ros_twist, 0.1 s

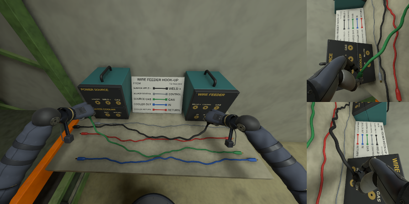R 519 -343 127, 45 -30 -84, 59 80 3, 8, tips 15 31 124, 15 63 125, 6 45 63, -10 42 56, -22 42 51. L 514 369 186, 46 40 -79, -65 76 2, 3, tips 16 -34 123, 17 -60 125, 7 -45 63, -10 -43 56, -22 -42 51. Base. Head 0 42. Camera 134 0 636, 74 0 -67, 0 -100 0

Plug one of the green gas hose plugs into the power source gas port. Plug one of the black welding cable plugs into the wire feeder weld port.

right_twist: {linear: {x: -0.002, y: 0.055, z: 0.049}, angular: {x: 0.29, y: -0.17, z: 0.50}}
right_gripper: {position: 0.000}
right_thumb: {thumb_x: 0.000, thumb_y: 0.000, thumb_z: 0.000}
right_index: {index_x: 0.000, index_y: 0.000, index_z: 0.000}
right_middle: {middle_x: 0.000, middle_y: 0.000, middle_z: 0.000}
right_ring: {ring_x: 0.000, ring_y: 0.000, ring_z: 0.000}
right_little: {little_x: 0.000, little_y: 0.000, little_z: 0.000}
left_twist: {linear: {x: 0.040, y: -0.099, z: 0.011}, angular: {x: -0.27, y: -0.07, z: -0.66}}
left_gripper: {position: 0.000}
left_thumb: {thumb_x: 0.000, thumb_y: 0.000, thumb_z: 0.000}
left_index: {index_x: 0.000, index_y: 0.000, index_z: 0.000}
left_middle: {middle_x: 0.000, middle_y: 0.000, middle_z: 0.000}
left_ring: {ring_x: 0.000, ring_y: 0.000, ring_z: 0.000}
left_little: {little_x: 0.000, little_y: 0.000, little_z: 0.000}
cmd_vel: {linear: {x: 0.000, y: 0.000}, angular: {z: 0.00}}
head: {pan: 0.00, tilt: 0.00}
